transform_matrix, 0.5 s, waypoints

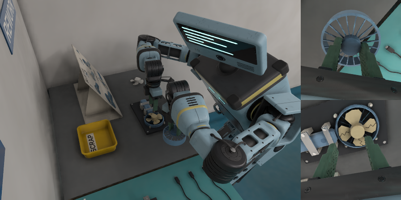R 411 -152 906, 0 0 -100, 0 100 0, 46. L 393 64 928, -1 0 -100, -43 90 0, 31. Base. Camera 725 701 1648, -26 -74 -62, -94 33 0
right matrix: -1.000 0.001 0.000 0.411 0.001 1.000 0.001 -0.152 0.000 0.001 -1.000 0.906; gripper: 0.046
left matrix: -0.904 -0.427 -0.007 0.393 -0.427 0.904 -0.002 0.064 0.008 0.001 -1.000 0.928; gripper: 0.031
base: 0.000 0.000 0.000

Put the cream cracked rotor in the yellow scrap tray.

right matrix: -1.000 0.000 0.001 0.411 0.000 1.000 0.004 -0.145 -0.001 0.004 -1.000 0.890
left matrix: -0.935 -0.355 -0.003 0.391 -0.355 0.935 0.004 0.082 0.001 0.005 -1.000 0.928; gripper: 0.000
